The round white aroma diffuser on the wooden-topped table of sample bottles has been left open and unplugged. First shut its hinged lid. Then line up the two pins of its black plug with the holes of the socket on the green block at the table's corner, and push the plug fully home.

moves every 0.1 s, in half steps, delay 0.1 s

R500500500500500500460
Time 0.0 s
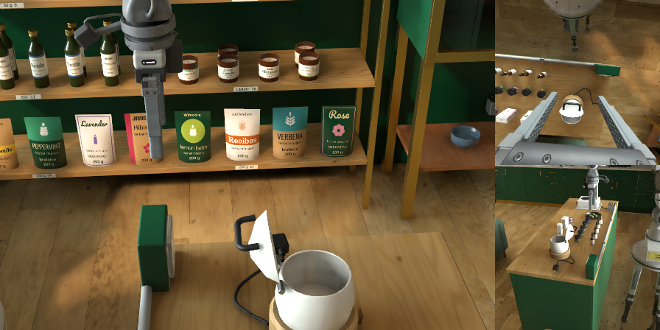C533 R469630467500600500493500600080e387553448

R503504501502506499460
R507510501504516500460
R513518499507530501460
R520526498509542500468
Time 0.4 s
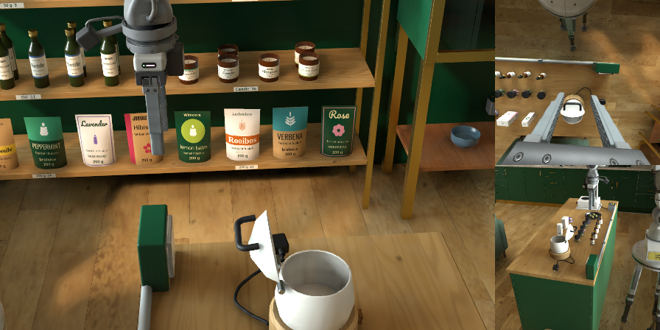C533 R470631467500600502500498600044e387553448

R523532501511552499500
R528536501511560496500
R530536500513564495500
R531538499514564492500
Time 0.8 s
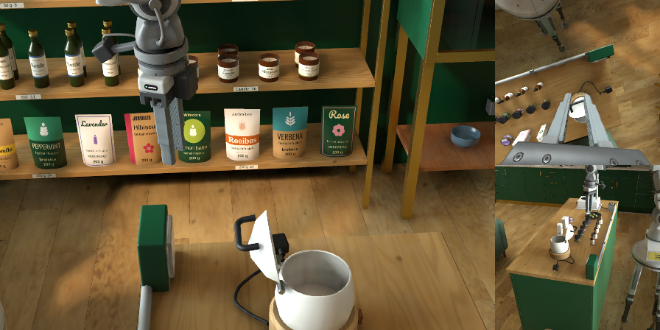C533 R475638467504600509537491592019e390554448

R531538499513564491500
R533538498510564490500
R533536498510564490500
R532536496509564488500
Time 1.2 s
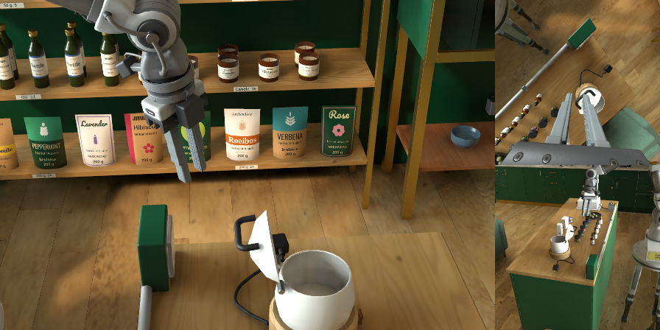C533 R481646466515598513573480566019e392554448

R532538496507564487500
R534538495504564486500
R534542495504558486500
R529544495503548489500
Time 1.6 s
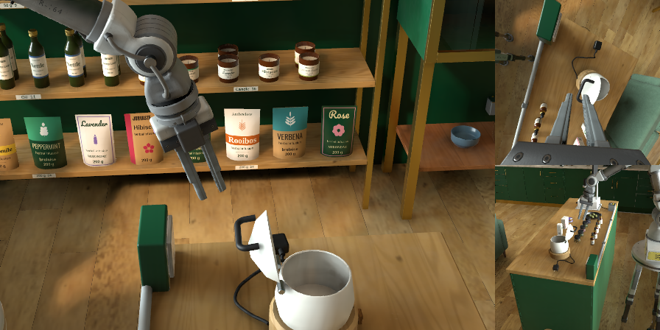C533 R488654466528596508592471527019e394555450

R525544495502534492500
R520538498500520496500
R511526499
R504512500
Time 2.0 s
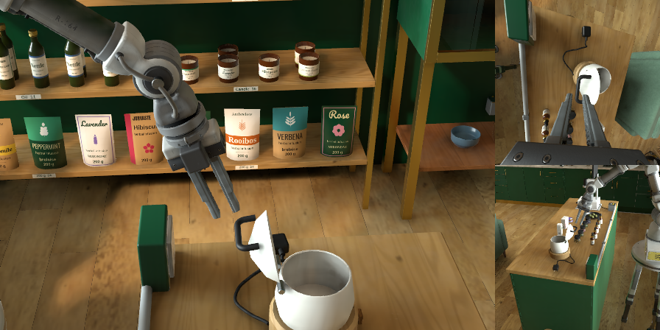C533 R493662465534594502594466507019e398557454

hold
hold
R502502499
R504512500502502499500
R510524501
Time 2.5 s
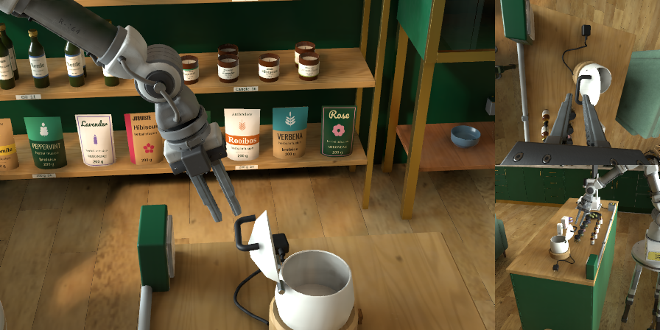C533 R493663465534594502594466507019e400557455

R512532500
R514534501
R512532500
R510530501
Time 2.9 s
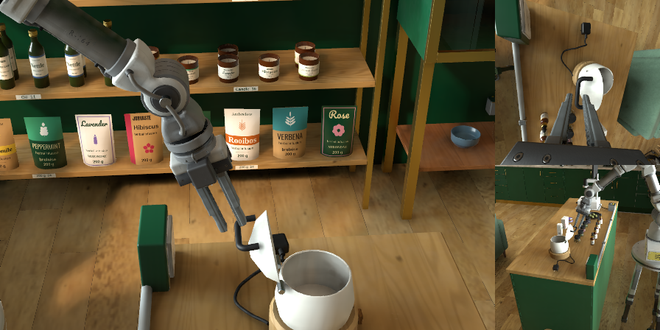C533 R495669465534594503594466506019e404559456

R509526500
R509522500
R507514501
R505502502
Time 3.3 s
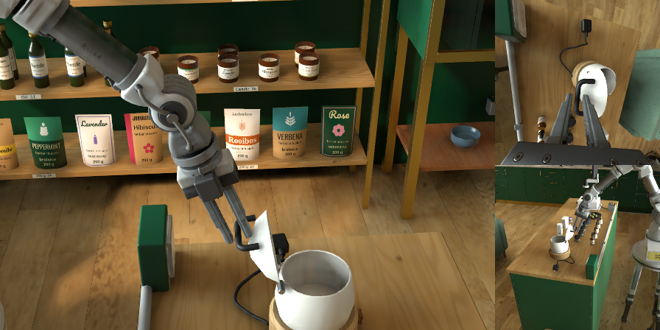C533 R497674465534594503594466506019e408562457

R505502502500500500490
hold
hold
R500502500500500500497
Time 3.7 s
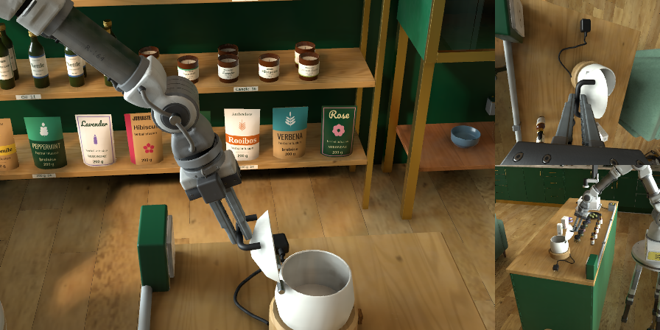C533 R498674465535594503594465506010e409562457

hold
hold
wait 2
R507496501499500503500
R517490502498498505500
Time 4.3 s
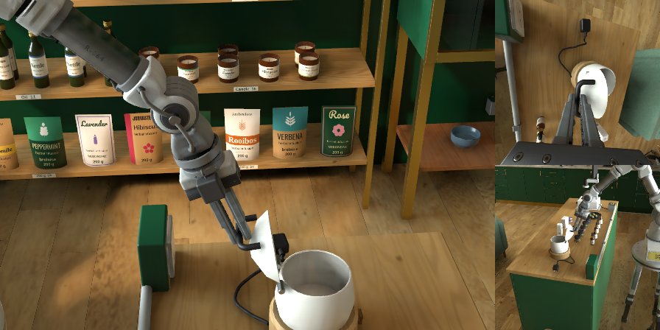C533 R498674465535594503594465506009e409562457

R533482502498498508500
R547480502499498510500
R562482505500500512500
R571488505501500513500
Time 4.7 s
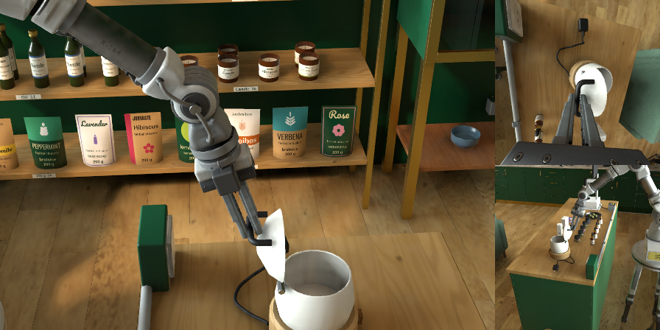C533 R503671466529596502595471506009e413565458

R575498504499500514500
R578506505499498514500
R575518504501498513500
R568526504501500513500
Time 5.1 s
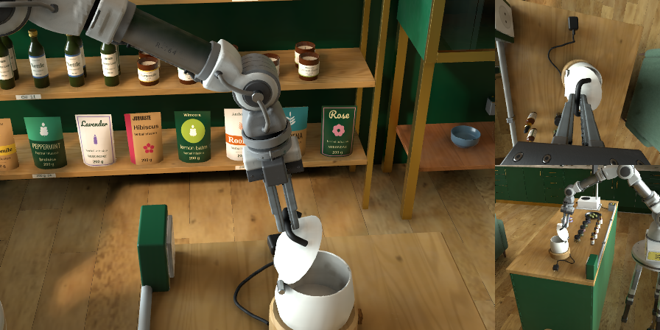C533 R518670467519598501598481506009e427576459

R561532503500500512500
R552534503499500510500
R539532501499500507500
R532532501500500504500
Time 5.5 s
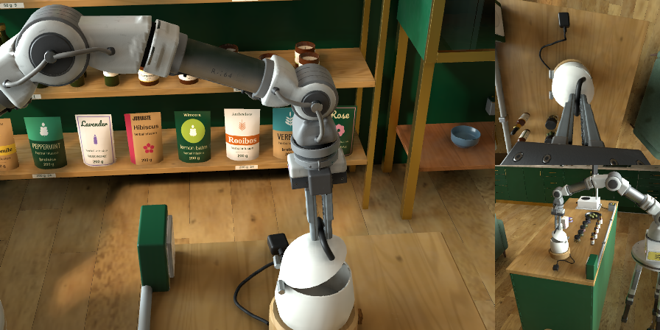C533 R530676467509600501599491507009e441593460

R523526501
R518520499
R512514500
R509512500
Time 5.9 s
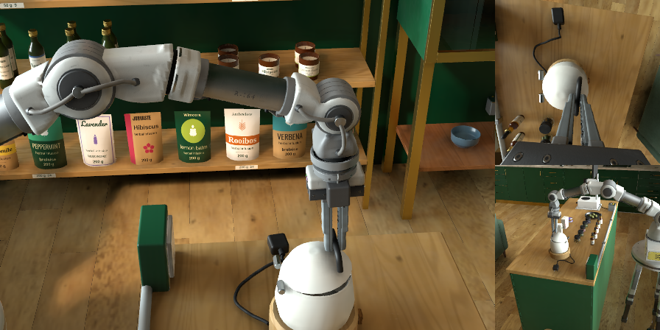C533 R535682468506600501600494507009e447603459

R506508499
R504506500
R504504500
R504504500
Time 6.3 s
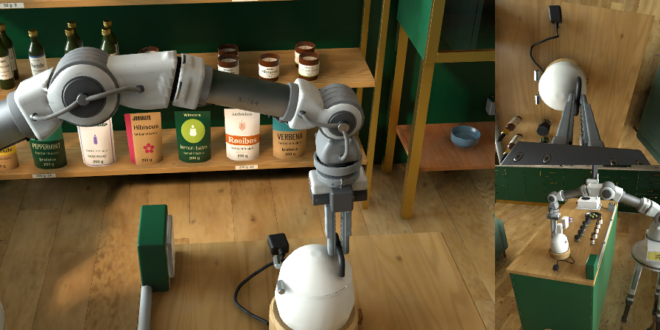C533 R536683468507600501600493507009e448605459

R504504500
hold
hold
hold
